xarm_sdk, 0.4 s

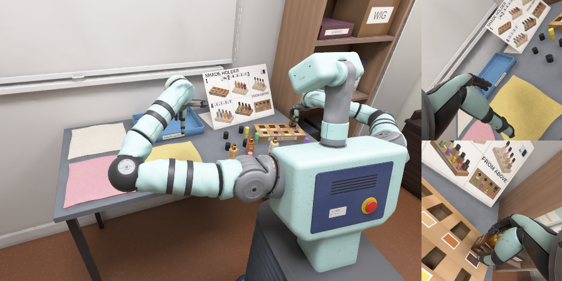R 652 -262 69, 0 0 -100, 98 -17 0, 43, tips 12 11 104, 17 67 105, 3 67 105. L 450 364 231, 0 0 -100, -100 0 0, 81, tips 13 10 103, 18 -89 104, 3 -89 105. Base. Camera -341 476 707, 79 -23 -56, -25 -97 4
right.set_servo_cartesian([651.9, -262.1, 69.1, -179.8, 0.2, 80.0])
right.set_gripper_position(455)
right.move_thumb(12.3, 11.3, 104.3)
right.move_index(17.4, 66.8, 105.4)
right.move_middle(2.9, 67.4, 105.4)
left.set_servo_cartesian([450.4, 363.9, 231.0, 179.9, -0.1, -90.0])
left.set_gripper_position(850)
left.move_thumb(12.7, 10.3, 103.3)
left.move_index(17.8, -89.0, 104.3)
left.move_middle(3.4, -89.5, 105.3)
base.move(0.0, 0.0, 0.0)

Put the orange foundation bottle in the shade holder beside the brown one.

right.set_servo_cartesian([652.0, -262.1, 72.4, -179.8, 0.2, 80.0])
right.set_gripper_position(508)
right.move_thumb(12.4, 8.6, 104.3)
right.move_index(17.4, 69.6, 105.3)
right.move_middle(2.9, 69.9, 105.3)
left.set_servo_cartesian([450.5, 363.9, 230.9, 179.9, 0.0, -90.0])
base.move(0.1, 0.2, 0.0)
